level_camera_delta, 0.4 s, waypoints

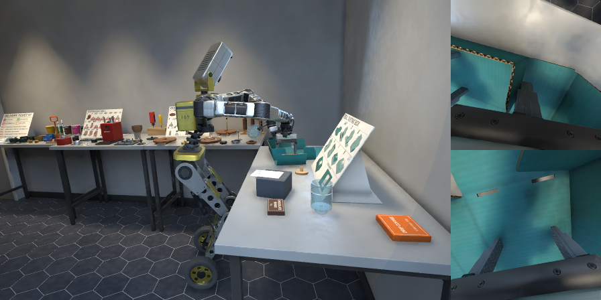R 332 403 1499, 0 100 0, -100 0 5, 87. L 305 386 1661, 16 96 -23, 9 22 97, 0. Base. Camera 418, -1 23 97, 100 6 0

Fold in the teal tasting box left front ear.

R499514500500500501501 L490504474498502517500 B500500500
